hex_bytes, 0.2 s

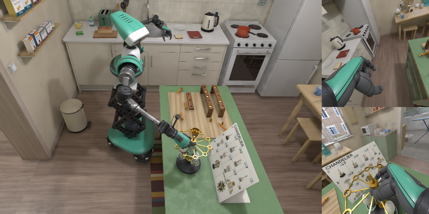R 235 1029 813, 65 65 39, 52 0 -86, 13, tips 15 28 124, 15 66 125, 7 45 63, -10 42 56, -22 42 51. L 97 900 1947, 13 96 -23, -87 0 -50, 32, tips 15 -14 124, 15 -80 125, 7 -44 74, -10 -40 66, -21 -39 59. Base. Camera 1278, 3 68 73, 100 -4 0

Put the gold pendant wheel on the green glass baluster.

7BB7FE83B800800800FEC800800800800800800800800800800800800800800800800800800800800800A9B800800800800800800800800800800800800800800800800800800
